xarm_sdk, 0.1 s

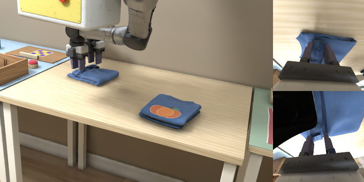R 296 221 840, 0 -8 -100, 0 -100 8, 32. L 422 222 840, 0 -8 -100, 0 -100 8, 36. Base. Camera -785 -737 1325, 80 46 -38, 53 -85 8
right.set_servo_cartesian([295.7, 220.6, 839.7, 175.3, 0.0, -0.2])
right.set_gripper_position(291)
left.set_servo_cartesian([421.5, 222.2, 840.1, 175.6, -0.3, 0.0])
left.set_gripper_position(329)
base.move(0.0, 0.0, 0.0)

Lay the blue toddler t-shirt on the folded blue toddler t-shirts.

right.set_servo_cartesian([297.0, 208.6, 852.3, 177.6, -0.2, -0.2])
right.set_gripper_position(350)
left.set_servo_cartesian([423.9, 210.0, 852.9, 177.9, -0.2, -0.1])
left.set_gripper_position(365)
